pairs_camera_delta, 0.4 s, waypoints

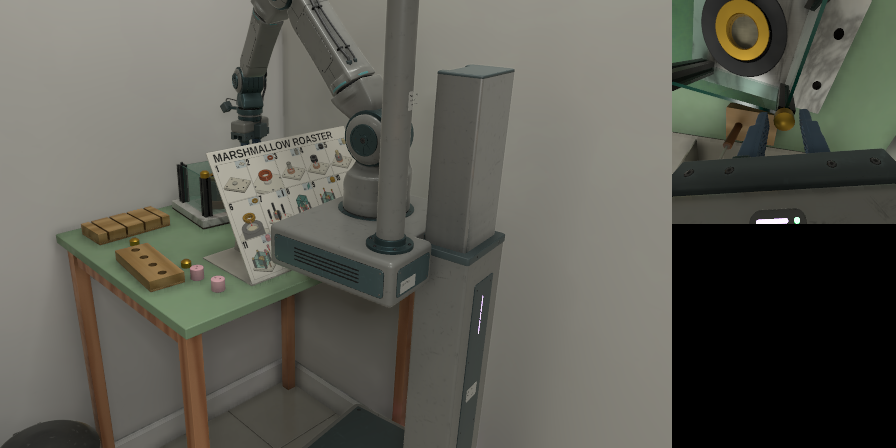R -233 -170 1676, -2 93 37, 49 -31 81, 35. Base. Camera 617, 2 -93 -37

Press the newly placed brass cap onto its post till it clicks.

position x=+1 y=-8 z=-3 | base forward=+0 left=+0 turn_left=+0.0
